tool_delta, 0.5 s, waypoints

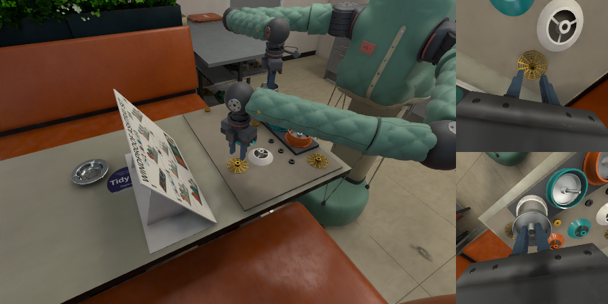R 181 444 899, 1 100 0, 9 0 -100, 16. L 37 528 569, 0 100 0, 76 0 -65, 34. Base. Camera 1351, 1 68 74, 100 -1 0

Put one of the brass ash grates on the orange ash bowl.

R501501531500499500484 L502500547501500501500 B500500500
